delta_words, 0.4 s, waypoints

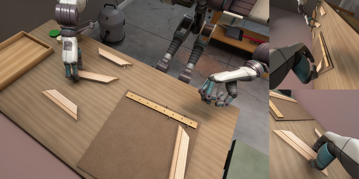R -260 611 519, -1 100 -3, -6 -4 -100, 42, tips 24 29 152, 30 93 155, 6 90 154. L 313 521 288, -24 70 -67, 97 12 -22, 3, tips 24 -41 134, 27 -76 136, 9 -54 92. Base. Camera 640, 3 83 56, 100 -3 0

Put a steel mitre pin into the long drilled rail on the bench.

R right 0 open 18t497488501i500505499m500508500 L right 0 close 1t500500500i500500500m500499500 B500500500
